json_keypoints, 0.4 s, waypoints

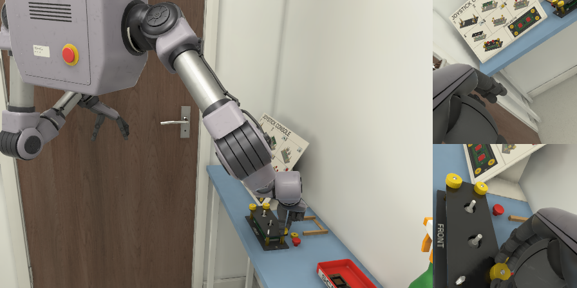R 282 -506 864, -1 1 -100, 100 -1 -1, 17, tips 14 31 124, 22 62 126, 5 63 125, -12 41 57, -27 38 53. L 320 190 1019, 0 0 -100, -70 72 0, 96, tips 15 12 123, 26 -105 124, 5 -106 125, -16 -106 122, -40 -102 103. Base. Camera -721 -684 1484, 87 37 -34, 41 -91 6
{"right": {"points": [283.6, -506.7, 983.8, 264.1, -505.6, 864.0, 300.9, -506.0, 863.6], "thumb": [14.1, 30.8, 123.5], "index": [21.8, 62.5, 125.6], "middle": [5.0, 62.8, 124.5], "ring": [-11.6, 41.4, 57.4], "little": [-27.3, 38.3, 53.0]}, "left": {"points": [320.1, 190.3, 1138.7, 279.7, 231.4, 1018.5, 360.5, 148.2, 1018.9], "thumb": [15.0, 12.0, 123.1], "index": [25.9, -105.4, 124.4], "middle": [5.0, -106.2, 125.3], "ring": [-16.1, -106.4, 121.7], "little": [-39.7, -102.0, 103.2]}, "base": [0.0, 0.0, 0.000]}

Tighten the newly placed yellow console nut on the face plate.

{"right": {"points": [284.2, -505.0, 983.6, 275.7, -496.9, 863.6, 292.4, -512.6, 863.5], "thumb": [17.2, 47.3, 117.9], "index": [20.8, 50.7, 121.6], "middle": [5.0, 54.7, 120.9], "ring": [-11.6, 42.2, 56.0], "little": [-27.4, 39.6, 51.0]}, "left": {"points": [320.2, 189.7, 1138.6, 278.9, 230.6, 1018.6, 360.8, 148.5, 1018.5]}}
